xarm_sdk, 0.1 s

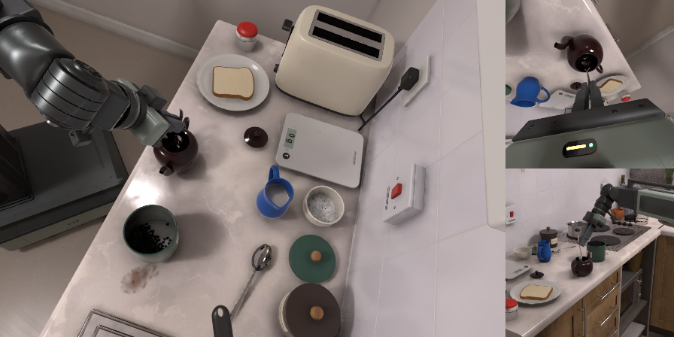R 406 -517 150, 55 19 -81, -29 96 3, 7. Camera 293 -872 703, 34 33 -88, 87 -46 17
arm.set_servo_cartesian([405.8, -516.9, 150.1, 177.8, 35.7, -164.6])
arm.set_gripper_position(52)

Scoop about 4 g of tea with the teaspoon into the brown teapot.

arm.set_servo_cartesian([396.6, -517.6, 168.1, 179.7, 42.0, -163.3])
arm.set_gripper_position(3)
